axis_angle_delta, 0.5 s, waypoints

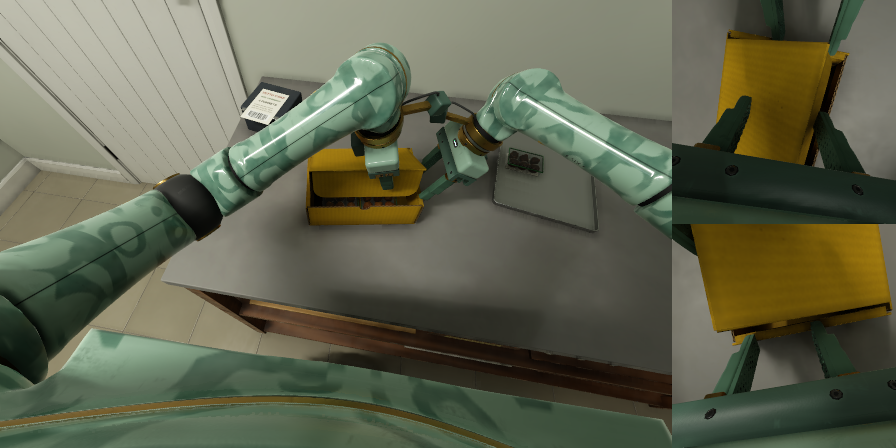R 529 -119 83, -7 43 -90, 99 17 1, 54. L 511 -35 137, 28 -21 -94, -96 -15 -25, 65. Base. Head 8 61. Camera 154 9 536, 48 7 -87, 14 -99 0

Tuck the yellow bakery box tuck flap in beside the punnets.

right position: 0.0 -0.1 -0.9; rotation: -0.99 -0.12 0.00 0.8
left position: -1.1 -0.2 -2.7; rotation: 0.12 -0.99 0.00 7.8; gripper: 5.5
base: 0.0 0.0 0.0
